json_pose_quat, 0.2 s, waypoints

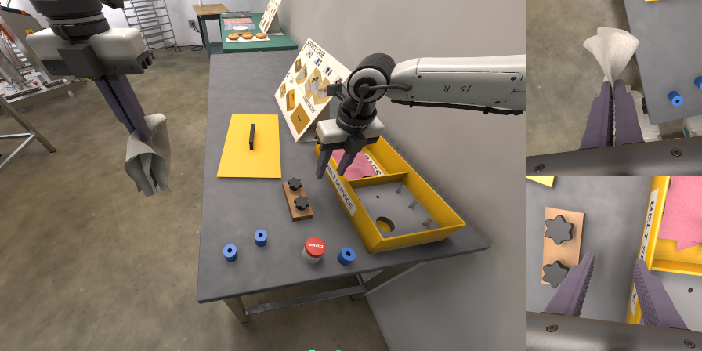R 514 -183 114, 11 -1 -99, 18 -98 3, 50. L 469 243 273, 0 0 -100, 5 -100 0, 4. Base. Head 0 48. Camera 149 0 503, 67 0 -74, 0 -100 0
{"right": {"position": [0.514, -0.183, 0.114], "rotation": [0.012, 0.995, 0.089, 0.052], "gripper": 0.050}, "left": {"position": [0.469, 0.243, 0.273], "rotation": [0.002, -1.000, -0.024, 0.000], "gripper": 0.004}, "base": [0.000, 0.000, 0.000], "head": [0.001, 0.836]}

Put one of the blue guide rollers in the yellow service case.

{"right": {"position": [0.483, -0.139, 0.114], "rotation": [0.011, 0.995, 0.089, 0.042]}, "left": {"position": [0.469, 0.243, 0.274], "rotation": [0.002, -1.000, -0.025, 0.000], "gripper": 0.000}}
